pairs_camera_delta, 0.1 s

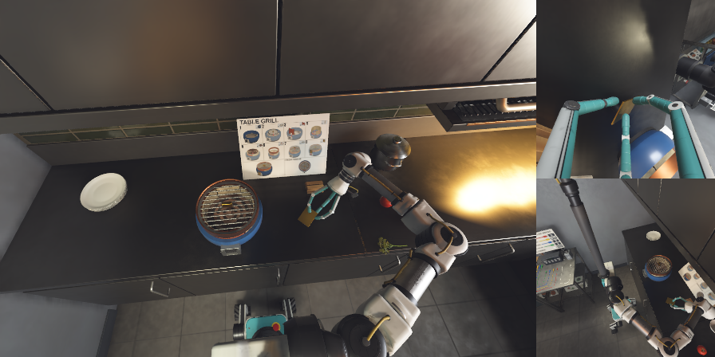R 207 155 1007, -50 75 42, -55 9 -83, 31, tips 0 -22 200, 19 11 200, -19 11 200. Base. Head -6 56. Camera 1854, -1 -55 -83

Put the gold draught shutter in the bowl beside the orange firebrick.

position x=-6 y=+6 z=-1 rotation rx=+0.0 ry=+0.0 rz=+0.1 grip=+1 thumb thumb_x=+0 thumb_y=-1 thumb_z=+0 index index_x=+0 index_y=+0 index_z=+0 middle middle_x=+0 middle_y=+1 middle_z=+0 | base forward=+0 left=+0 turn_left=+0.0 | head pan=+0.1 tilt=-0.1
